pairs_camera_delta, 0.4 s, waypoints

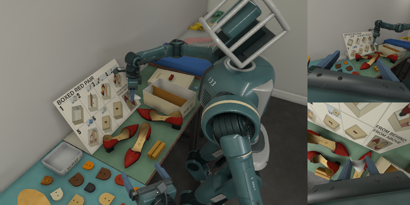R -113 -38 1237, -8 78 63, -11 -63 77, 40. L -39 222 766, -48 -50 73, 87 -12 48, 110. Base. Camera 924, -3 -77 -64

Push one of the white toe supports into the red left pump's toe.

R: position x=-36 y=+62 z=-70 rotation rx=-1.7 ry=-23.8 rz=-16.4 grip=-1 | L: position x=+0 y=+0 z=+0 | base forward=+0 left=+0 turn_left=+0.0
